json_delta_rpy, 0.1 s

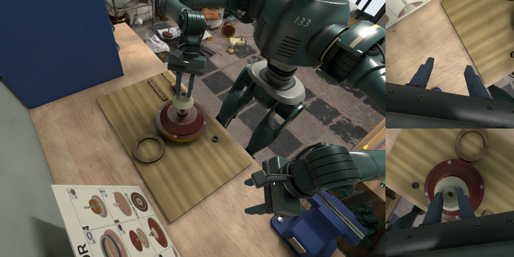R 470 -35 184, 27 28 -92, 71 -70 0, 27. L 523 340 186, 25 -23 -94, -67 -74 0, 58. Base. Camera 750 355 667, -38 -43 -82, -82 57 8

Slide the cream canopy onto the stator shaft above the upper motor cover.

{"right": {"position": {"x": 0.2, "y": 0.4, "z": -3.1}, "grip": 0.22}}
